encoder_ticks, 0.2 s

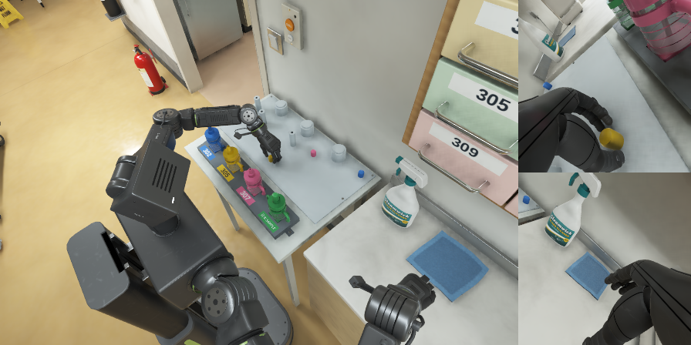R joints -63 76 91 125 87 -82 21, 376 -426 241, 0 0 -100, 100 0 0, 81, tips 13 -10 103, 18 89 104, 3 90 105, -11 90 102, -24 88 86. L joints 63 60 -73 94 107 -61 -57, 494 233 18, 0 0 -100, -17 99 0, 33, tips 13 -16 104, 20 -62 105, 5 -62 105, -8 -34 56, -18 -33 50. Torso joints 693. Base. Camera 101 -452 1009, 26 54 -80, 79 -60 -15
1334,2910,3081,3472,3037,1121,2289,81,13,-10,103,18,89,104,3,90,105,-11,90,102,-24,88,86,2761,2735,1215,3120,3265,1359,1394,33,13,-16,104,20,-62,105,5,-62,105,-8,-34,56,-18,-33,50,693,0,0,2048

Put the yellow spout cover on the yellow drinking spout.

1334,2910,3081,3472,3037,1121,2289,81,13,-10,103,18,89,104,3,90,105,-11,90,102,-24,88,86,2759,2735,1214,3120,3264,1361,1392,25,13,-20,104,20,-57,105,5,-58,105,-9,-34,55,-18,-33,50,693,0,0,2048
